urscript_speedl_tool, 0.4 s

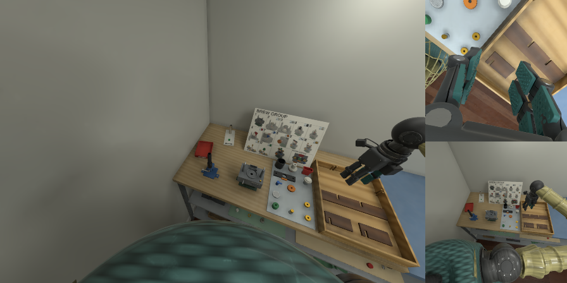R 552 493 283, 1 100 0, 100 -1 6, 50. Base. Head 3 46. Camera 1655, 0 72 70, 100 0 0

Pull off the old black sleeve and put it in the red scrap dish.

speedl(in_tool([0.087, -0.226, -0.056, 0.00, 0.00, -0.33]), a=5)
rq_move(140)
set_base([0.000, 0.000, 0.000])
set_head([0.00, 0.00])
